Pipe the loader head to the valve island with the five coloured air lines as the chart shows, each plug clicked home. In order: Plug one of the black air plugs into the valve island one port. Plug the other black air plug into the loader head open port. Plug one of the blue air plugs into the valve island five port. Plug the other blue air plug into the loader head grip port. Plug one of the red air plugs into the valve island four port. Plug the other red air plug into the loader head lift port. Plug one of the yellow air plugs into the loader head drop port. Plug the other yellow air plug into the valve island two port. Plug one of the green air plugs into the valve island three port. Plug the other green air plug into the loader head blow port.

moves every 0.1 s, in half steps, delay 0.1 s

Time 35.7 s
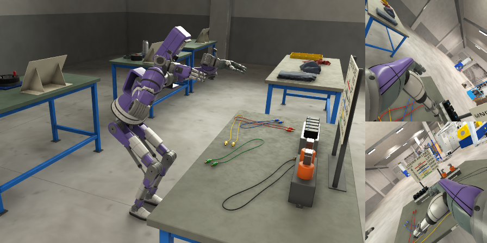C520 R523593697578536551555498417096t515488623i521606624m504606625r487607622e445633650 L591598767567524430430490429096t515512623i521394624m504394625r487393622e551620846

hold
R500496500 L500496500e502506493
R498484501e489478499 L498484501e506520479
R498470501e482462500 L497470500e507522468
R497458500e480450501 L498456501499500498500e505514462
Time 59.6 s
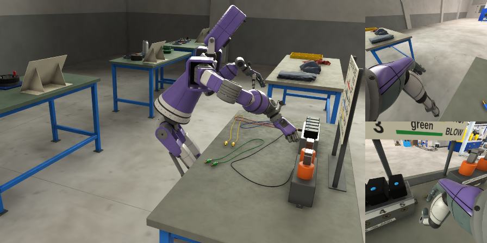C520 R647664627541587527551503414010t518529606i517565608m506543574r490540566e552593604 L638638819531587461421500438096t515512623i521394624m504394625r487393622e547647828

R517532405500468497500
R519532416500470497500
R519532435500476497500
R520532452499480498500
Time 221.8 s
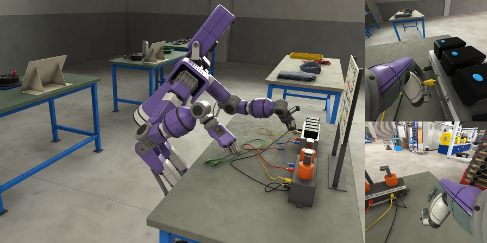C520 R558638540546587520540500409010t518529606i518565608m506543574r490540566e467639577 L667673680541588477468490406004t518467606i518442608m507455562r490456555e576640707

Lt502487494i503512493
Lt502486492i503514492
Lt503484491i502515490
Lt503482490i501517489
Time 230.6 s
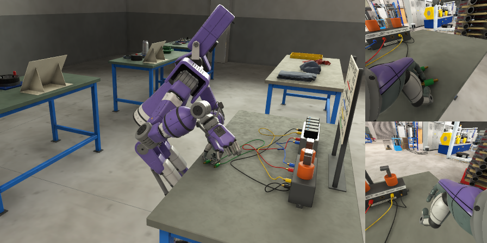C520 R558638540546587520540500409010t518529606i518565608m506543574r490540566e467639577 L537684602465587466432501573012t518472606i517433608m506456574r490460566e553658709

L499502498t499502501
L496502495
Lt499502501
L499504498
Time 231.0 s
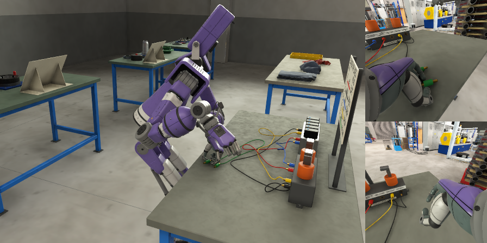C520 R558638540546587520540500409010t518529606i518565608m506543574r490540566e467639577 L537684601465587467432501573013t517473606i517433608m506456574r490460566e552658708

hold
Lt500501502
hold
hold
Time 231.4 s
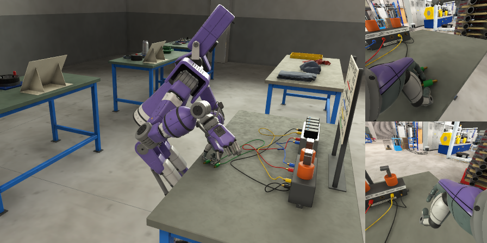C520 R558638540546587520540500409010t518529606i518565608m506543574r490540566e467639577 L537684601465587466432501573013t517473607i517433608m506456574r490460566e553658708

hold
Lt500499500i500502500
Lt500495500i500505500
hold
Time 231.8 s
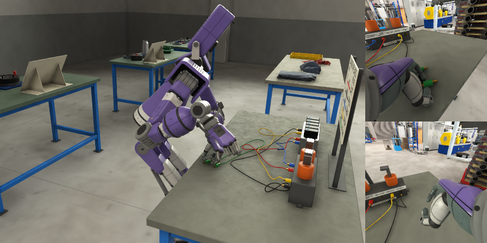C520 R558638540546587520540500409010t518529606i518565608m506543574r490540566e467639577 L537684601465587467432501573011t517472606i518435608m506456574r490460566e553658708

Li501505500
Li501505500
Lt500498500i501505500
Lt500499499i500503499
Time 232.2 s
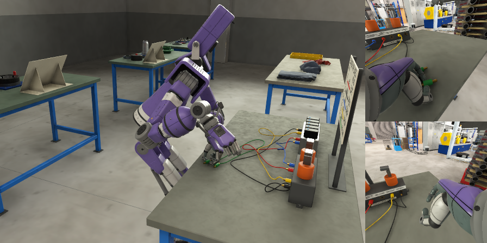C520 R558638540546587520540500409010t518529606i518565608m506543574r490540566e467639577 L537684601465587466432501573005t518468607i519441608m506456574r490460566e552658708

Lt500491496i501509495m500500498r500500498
Lt501484492i503515491m500500497r500500497
Lt501482491i503517490m500500497r500500497
Lm500500497r500500497
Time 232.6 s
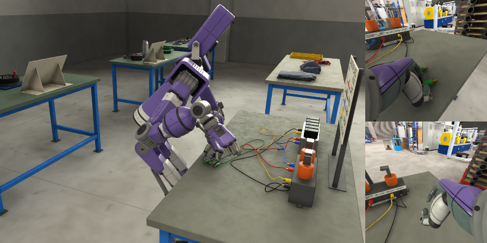C520 R558638540546587520540500409010t518529606i518565608m506543574r490540566e467639577 L537684601465588466432501573003t518467606i519442607m507456571r490460563e552659708

L501496502m500500497r500500497
L501486502i502517490m500500497r500500497
L501474502i502516491m500500497r500499497
L501464502t502489494i501512494m500500497r500499497
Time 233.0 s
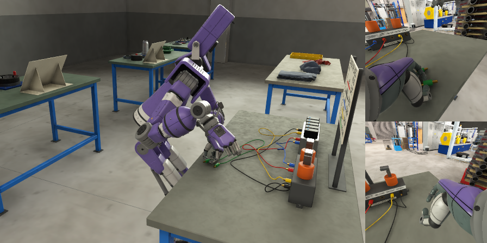C520 R558638540546587520540500409010t518529606i518565608m506543574r490540566e467639577 L537681601465588467432501573003t517467606i519442608m507456567r490459559e553658708

L505456503t501492496i501508496m500500497r500499497
L508450506m500500497r500499498
L511452509i501509495r500499499e523486494
L512456511m500499498r500498499
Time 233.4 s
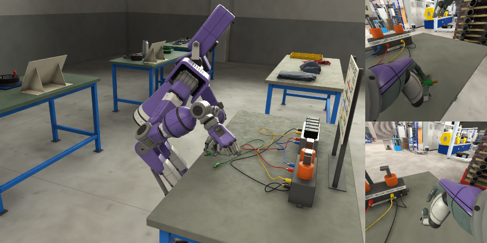C520 R558638540546587520540500409010t518529606i518565608m506543574r490540566e467639577 L538671603465587466432501573003t517467606i519442608m507456564r490458556e556656706

L512462511
L509468508
L505480503
L501494502
